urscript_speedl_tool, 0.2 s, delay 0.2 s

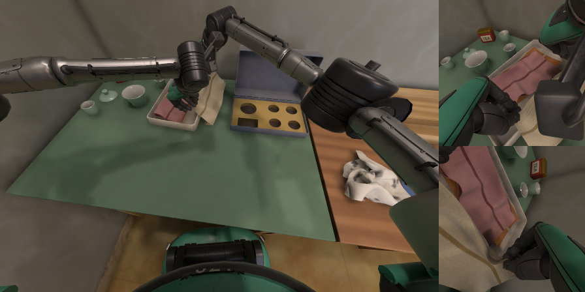R -43 337 563, 26 85 45, -96 16 24, 0, tips 16 42 125, 21 53 126, 4 50 125, -13 47 121, -28 49 109. L -79 338 387, 23 94 24, 83 -6 -56, 0, tips 16 -45 123, 23 -54 127, 5 -41 122, -13 -47 121, -28 -49 109. Base. Head -4 44. Camera 422, 1 85 53, 100 -2 0

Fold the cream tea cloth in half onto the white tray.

speedl(in_tool([0.012, 0.077, 0.000, -0.18, -0.05, 0.14]), a=5) # right
rq_move(255) # right
set_thumb([0.000, 0.000, 0.000]) # right
set_index([0.000, 0.000, 0.000]) # right
set_middle([0.000, 0.000, 0.000]) # right
set_ring([0.000, 0.000, 0.000]) # right
set_little([0.000, 0.000, 0.000]) # right
speedl(in_tool([-0.041, -0.076, 0.001, -0.03, 0.00, -0.01]), a=5) # left
rq_move(255) # left
set_thumb([0.000, 0.000, 0.000]) # left
set_index([0.000, 0.000, 0.000]) # left
set_middle([0.000, 0.000, 0.000]) # left
set_ring([0.000, 0.000, 0.000]) # left
set_little([0.000, 0.000, 0.000]) # left
set_base([0.000, 0.000, 0.00])
set_head([0.00, 0.00])
